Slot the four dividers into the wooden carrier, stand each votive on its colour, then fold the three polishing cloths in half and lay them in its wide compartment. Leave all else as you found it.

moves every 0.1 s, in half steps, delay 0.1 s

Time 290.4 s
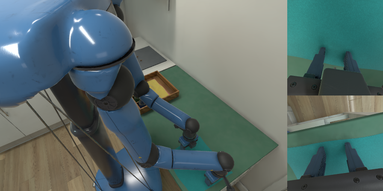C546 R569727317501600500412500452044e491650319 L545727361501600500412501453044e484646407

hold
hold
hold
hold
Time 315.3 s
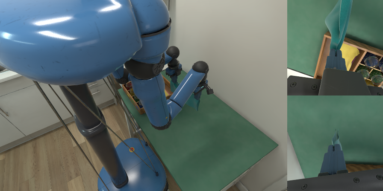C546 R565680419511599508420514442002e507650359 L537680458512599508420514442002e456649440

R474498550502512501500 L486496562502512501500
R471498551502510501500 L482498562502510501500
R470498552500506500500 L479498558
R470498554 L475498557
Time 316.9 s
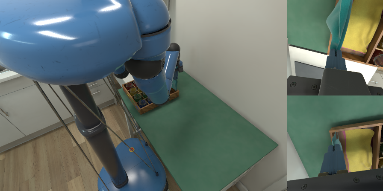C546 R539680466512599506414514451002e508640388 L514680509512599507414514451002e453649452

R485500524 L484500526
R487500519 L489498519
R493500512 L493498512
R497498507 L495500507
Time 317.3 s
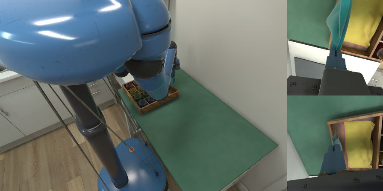C546 R535680471512599506414514451002e507638392 L511680514512599507414514450002e453648455

hold
hold
hold
hold
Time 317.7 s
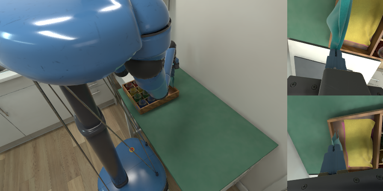C546 R535680473512599507414514451002e507637393 L510680516512599507414514450002e453648455

hold
R496502498 L498500499
R493504495 L495502498
R490504493 L487504494
R484506491 L482506492
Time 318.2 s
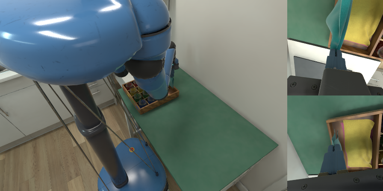C546 R534681472512599507414514451002e507638392 L509680515512599507414514450002e453648455

R481508489 L480510491
R480508487 L481510489
R481508487 L481508489
R485508489 L482508492
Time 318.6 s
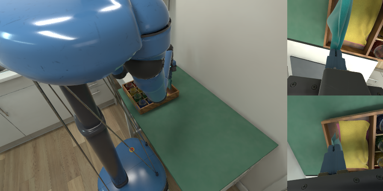C546 R530682470512599507414514451002e505639390 L505682513512599507414514450002e449649451

R488506493 L487506494
R492504494 L491504496
hold
hold
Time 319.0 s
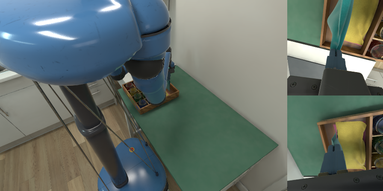C546 R527684468512599507414514451002e504641388 L503684512512599507414514450002e447650449

hold
hold
hold
hold
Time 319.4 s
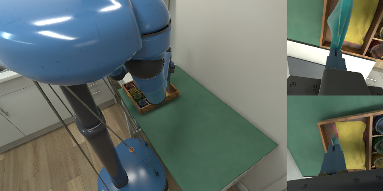C546 R527684468512599507414514451002e504641388 L503684512512599507414514450002e447650449

hold
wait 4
R500502500 L499502502
R500504500 L499504502504500502500
R500506500 L500506500505500502500
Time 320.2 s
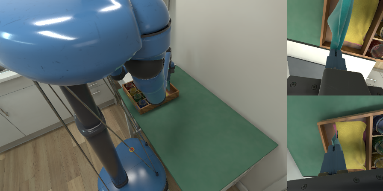C546 R527684468512599507414514451002e504641388 L503684512512599507414514450002e447650449

R499508497 L500508500507500503500
R499508497 L500508500509500504500
R500508500 L498508499508498506500
R500508500 L498508499507498505500
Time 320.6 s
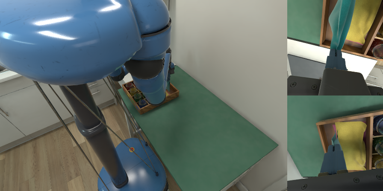C546 R527686468512599507414514451002e504641387 L503686512509599513414514451002e446650448

R500508500 L499510502507500503500
R500508500 L499510502507500503500
R501508498 L500508500507498503500
R501506498 L500506500507498503500
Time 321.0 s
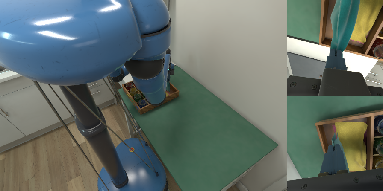C546 R527688469512599507414514451002e504641387 L503688512506598518414514451002e446650446

R500504500 L500504500
R500502500
L497500501502500501500
hold
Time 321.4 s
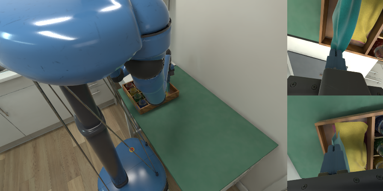C546 R527689469512599507414514451002e504641387 L503689512505598520414514451002e445651445

L500500500
hold
hold
hold
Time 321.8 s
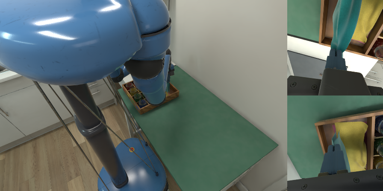C546 R527689469512599507414514451002e504641387 L503689512505598521414515451002e445651445

hold
hold
hold
hold
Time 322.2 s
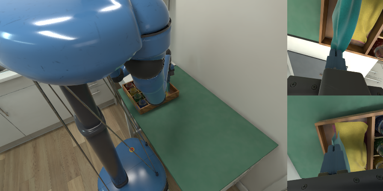C546 R527689469512599507414514451002e504641387 L503689512505598521414515451002e445651445

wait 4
R503502499 L500502500
R504506502 L504506502
R507512503 L507512505
R511516505 L510516507
R514516508 L516516509
